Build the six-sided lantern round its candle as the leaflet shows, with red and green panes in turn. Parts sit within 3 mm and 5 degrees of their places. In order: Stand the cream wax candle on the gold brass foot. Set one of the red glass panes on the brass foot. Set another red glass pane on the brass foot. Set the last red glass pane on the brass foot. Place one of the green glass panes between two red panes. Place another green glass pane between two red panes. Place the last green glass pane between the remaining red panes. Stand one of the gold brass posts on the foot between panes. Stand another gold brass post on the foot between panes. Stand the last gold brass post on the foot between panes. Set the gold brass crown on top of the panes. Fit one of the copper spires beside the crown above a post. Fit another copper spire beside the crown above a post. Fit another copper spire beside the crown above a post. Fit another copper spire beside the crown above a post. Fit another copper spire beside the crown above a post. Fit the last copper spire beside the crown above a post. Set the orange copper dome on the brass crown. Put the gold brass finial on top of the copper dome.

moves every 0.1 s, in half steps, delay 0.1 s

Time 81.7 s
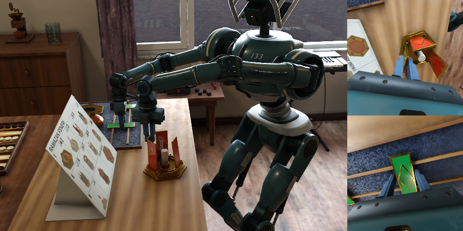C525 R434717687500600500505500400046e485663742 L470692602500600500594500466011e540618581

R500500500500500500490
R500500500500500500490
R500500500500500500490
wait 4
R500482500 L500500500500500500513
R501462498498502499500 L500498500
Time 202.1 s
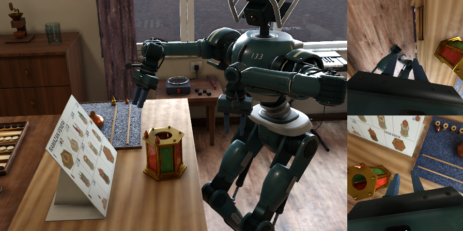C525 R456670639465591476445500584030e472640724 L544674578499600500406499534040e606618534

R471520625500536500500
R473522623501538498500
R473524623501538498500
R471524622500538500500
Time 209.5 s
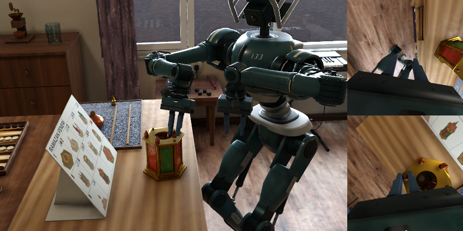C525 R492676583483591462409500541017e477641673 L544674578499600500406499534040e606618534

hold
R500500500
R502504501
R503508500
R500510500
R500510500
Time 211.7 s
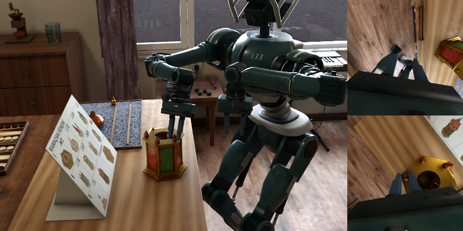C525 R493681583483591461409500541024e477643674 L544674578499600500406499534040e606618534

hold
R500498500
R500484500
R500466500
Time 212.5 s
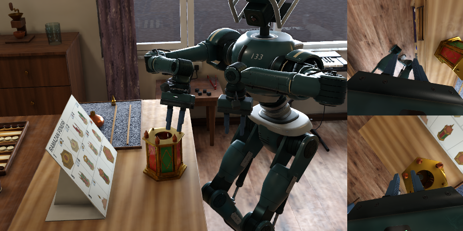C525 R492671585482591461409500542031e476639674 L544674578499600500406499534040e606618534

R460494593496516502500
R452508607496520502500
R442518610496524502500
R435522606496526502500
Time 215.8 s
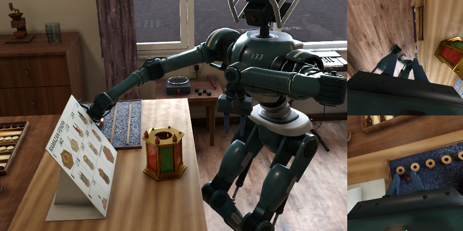C525 R388714648436577499498500600031e473658703 L544674578499600500406499534040e606618534

hold
R500500500500500500474
R500500500
hold
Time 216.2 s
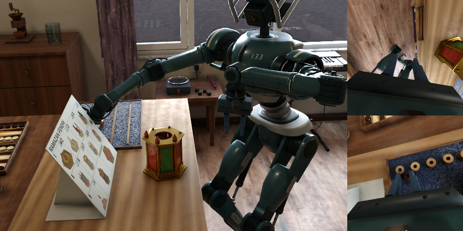C525 R388714648436577499498500600018e473658703 L544674578499600500406499534040e606618534

hold
hold
hold
R500480500
R503462502
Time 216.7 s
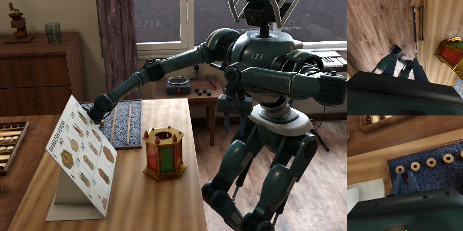C525 R388714648436577499498500600016e473658703 L544674578499600500406499534040e606618534

R521450506500496500500
R543450513500492500500
R574448519500486500500
R600446522500480500500
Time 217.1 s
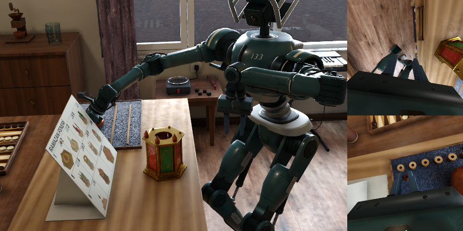C525 R394704650436576496493500600016e472654711 L544674578499600500406499534040e606618534

R615446516501476498500
R619448504500472497500
R620450489500470497500
R618450478501466498500
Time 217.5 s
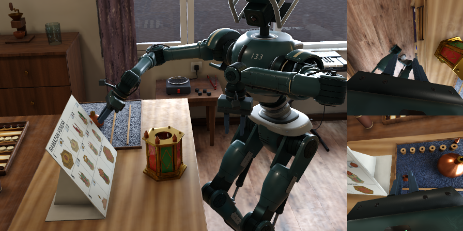C525 R419692652438576484475500597016e475649731 L544674578499600500406499534040e606618534

R615450466500462500500
R612452453498460499500
R608454437500460497500
R601456422501462498500
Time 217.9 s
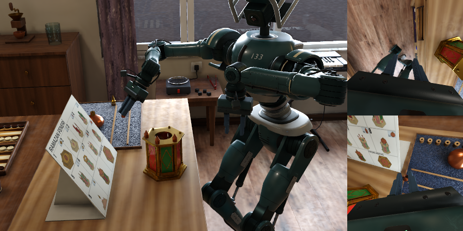C525 R443681643444576467449500586016e477645737 L544674578499600500406499534040e606618534

R593458410500464500500
R585462404500468500500
R576468399500472500500
R566476399500476500500
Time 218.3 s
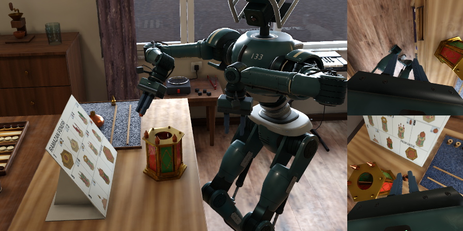C525 R462673624454577455429500571016e472644723 L544674578499600500406499534040e606618534

R552492414500480500500
R536508437498486499500
R517522468
R506528489500498500500
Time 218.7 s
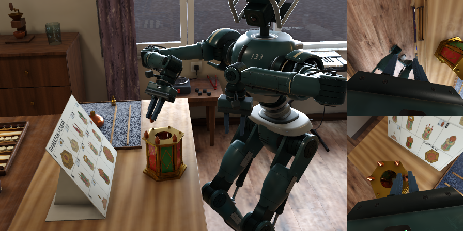C525 R472672607461577449421500561016e470644706 L544674578499600500406499534040e606618534

R500520500
hold
hold
R500500500
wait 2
R502502501
R502504501
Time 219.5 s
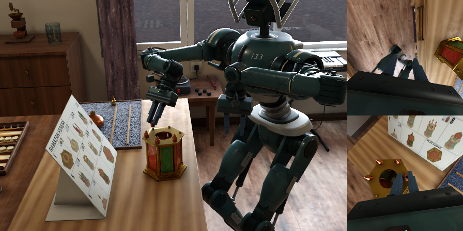C525 R472675607461577449421500561016e470646705 L544674578499600500406499534040e606618534

R502506501
R502508501
R502510501
R500508500
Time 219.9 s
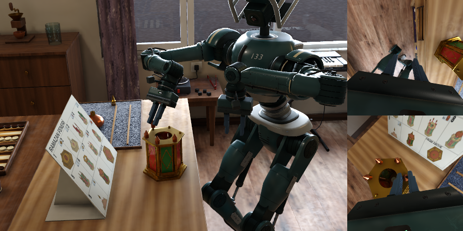C525 R472677607461577449421500561016e471646705 L544674578499600500406499534040e606618534

R500508500
R500510500
R500510500
R500508500
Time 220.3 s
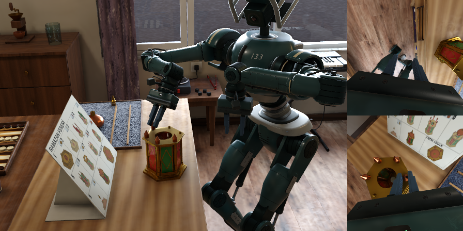C525 R472679607461577449421500561016e471647705 L544674578499600500406499534040e606618534

R500506500
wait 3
R500500500500500500500
hold
hold
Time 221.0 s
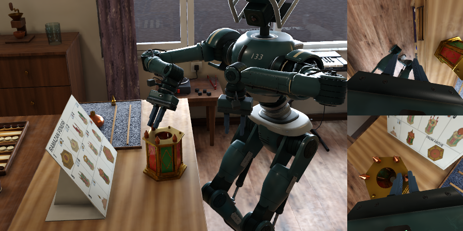C525 R472679607460576449421500561016e471648705 L544674578499600500406499534040e606618534

hold
R500500500500500500514
hold
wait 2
R500494500
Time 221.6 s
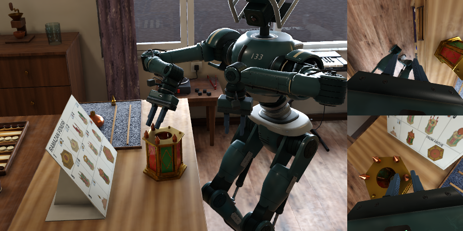C525 R472679607460576449421500561030e471648705 L544674578499600500406499534040e606618534

R500478500
R499462502
R496454505500502497500
R485454519501506493503
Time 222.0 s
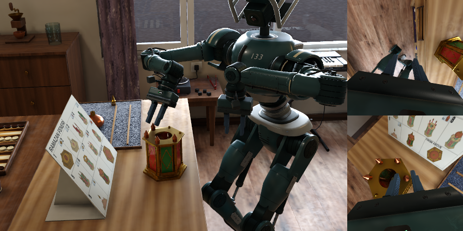C525 R472675607460576449421500561030e470645705 L544674578499600500406499534040e606618534

R463454545501516488500
R442460571502528481500
R430470590501538476500
R423482599502544471500
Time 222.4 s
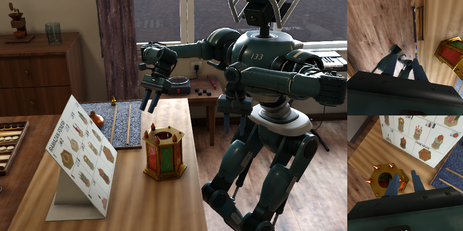C525 R465665616462580454429506570033e470641712 L544674578499600500406499534040e606618534

R420496603503550470500
R419506604503556470500
R420516605504562472500
R422522604507564475500
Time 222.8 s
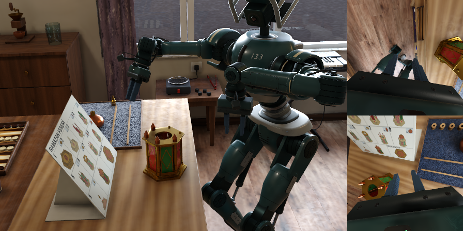C525 R446664641467590470467519593033e474639729 L544674578499600500406499534040e606618534

R423528602508566476500
R423532602509568479500
R425536603509568485500
R426540602510564487500
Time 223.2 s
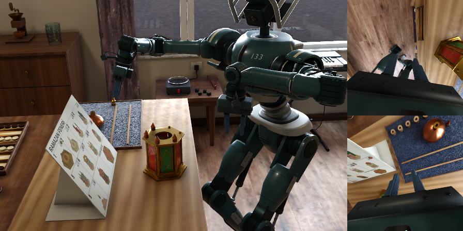C525 R432669661473595488513516598033e475639734 L544674578499600500406499534040e606618534

R425546599510562490500
R428552596511558493500
R429558592511554496500
R431564588511548499500
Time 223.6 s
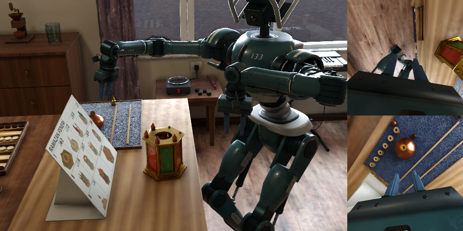C525 R416679683480598506557507582033e476641735 L544674578499600500406499534040e606618534

R435570584510542500500
R441574576509536502500
R451572560508526503500
R464564543505518504500
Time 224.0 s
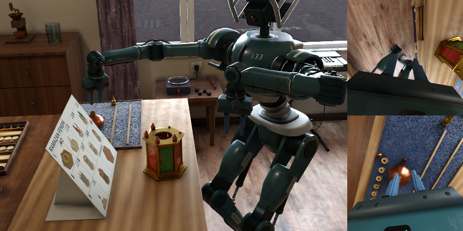C525 R403694702486597518581500559033e475645731 L544674578499600500406499534040e606618534

R481552521503508502500
R492536504503502502500
R497516498
R500504497
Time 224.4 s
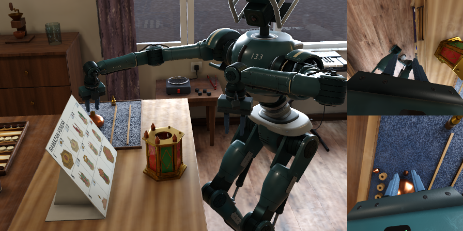C525 R398706708487597522586500552033e474648726 L544674578499600500406499534040e606618534

hold
R500500500
hold
hold
R500518500
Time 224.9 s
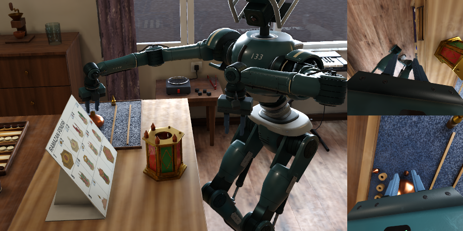C525 R398706708486596523585500552033e474648726 L544674578499600500406499534040e606618534

R500536503498500499493
R500542503
R500536500
R500522500
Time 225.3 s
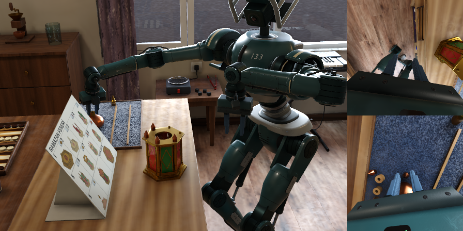C525 R398712708487597522585500552026e474651725 L544674578499600500406499534040e606618534

R500508500
hold
R500500500502500501474
hold
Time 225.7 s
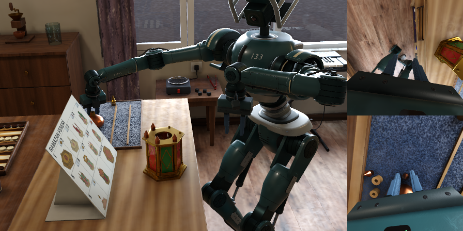C525 R398715708487597522585500552026e474652725 L544674578499600500406499534040e606618534

R500500500500500500500
hold
hold
hold
R500480500
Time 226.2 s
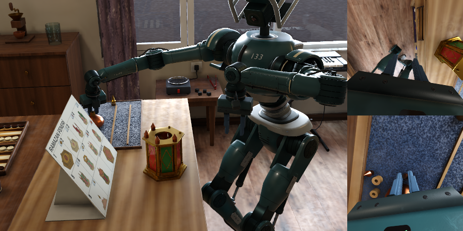C525 R398715708487597522585500552016e474652725 L544674578499600500406499534040e606618534

R503462500
R522452504500494500500
R549454508500488500500
R577458499498482499500
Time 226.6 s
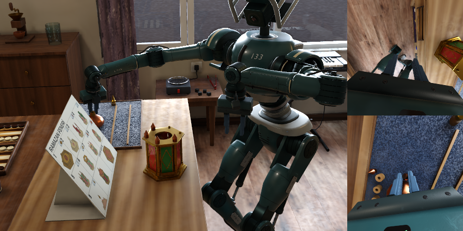C525 R400708708486596522585500553016e475649729 L544674578499600500406499534040e606618534

R598460485498476499500
R610464469501470498500
R616466458500466497500
R613468449500460497500
